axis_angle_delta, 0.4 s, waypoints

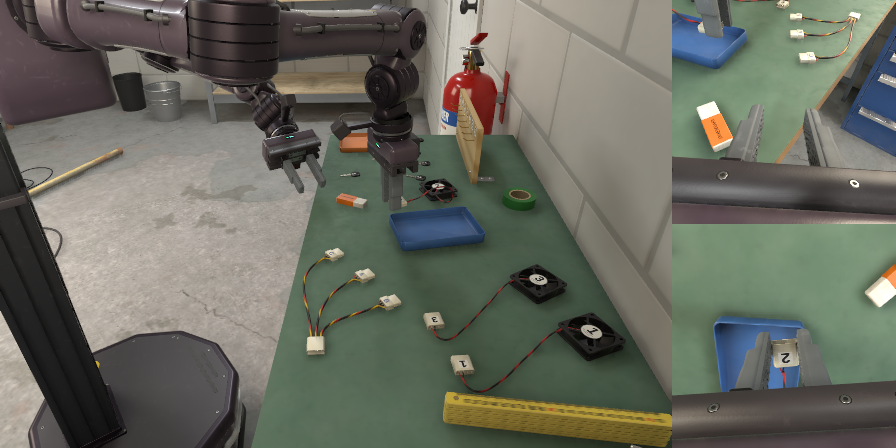R 474 -442 65, 3 0 -100, 30 95 0, 23. L 405 -281 55, -12 -91 -40, -99 14 -2, 35. Camera -35 -1025 491, 47 71 -52, 82 -57 -3

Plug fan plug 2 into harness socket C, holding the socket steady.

right position: -3.4 3.5 2.6; rotation: 0.01 0.00 1.00 42.7; gripper: 0.0
left position: 0.0 0.0 0.0; rotation: -0.32 -0.93 0.18 0.1; gripper: 3.6
